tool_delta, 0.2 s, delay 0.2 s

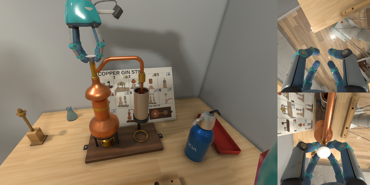R -136 78 338, 2 100 0, -46 1 -89, 27, tips 0 -20 123, 20 0 123, 0 21 123, -21 0 123. L -383 -30 15, -1 100 0, 86 1 51, 32, tips 0 23 123, 22 0 123, 0 -23 123, -23 0 123. Base. Head -40 30. Camera 470, 0 50 86, 100 0 0

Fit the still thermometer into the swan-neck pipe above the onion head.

R500499500500500500504t500497500i503500500m500503500r497500500 L500500500500500500501t500500500i500500500m500500500r500500500 B500500500
